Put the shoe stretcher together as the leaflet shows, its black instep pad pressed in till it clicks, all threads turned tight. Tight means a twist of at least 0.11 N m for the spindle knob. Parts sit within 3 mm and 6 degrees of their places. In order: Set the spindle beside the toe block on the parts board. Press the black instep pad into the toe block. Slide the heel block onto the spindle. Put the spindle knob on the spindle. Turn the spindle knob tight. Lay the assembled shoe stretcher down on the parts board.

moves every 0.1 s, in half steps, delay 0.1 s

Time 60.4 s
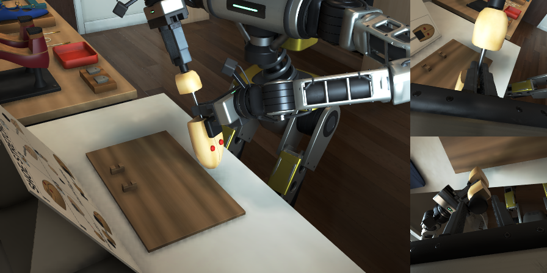C532 R487601485532592476441539570046e438541563 L494626480426541554560501580007e604587443

R500500500463394528500
R500500502463394528500e481530495
R500500500464396528500
R502500500464394530500
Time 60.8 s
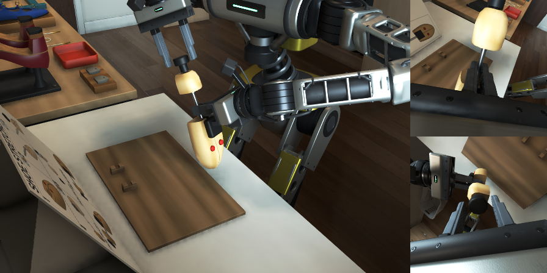C532 R487601485531592475405531493046e433549561 L494626480426541554560501580007e604587443

R500500500463394528500
R500500500463394528500
R500500500464394528500e490528490
R502500500464394528500
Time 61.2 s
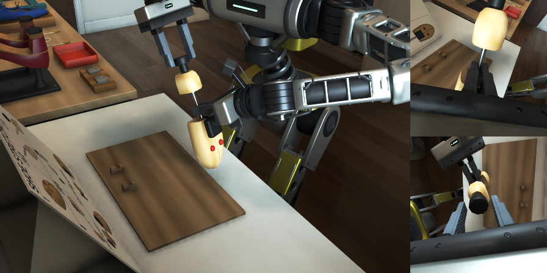C532 R487601485531592475439499421046e430556559 L494626480426541554560501580007e604587443

R502500500464394528500
R500500500464396528500e493524493
R500500500463396528500
R500500500463394528500
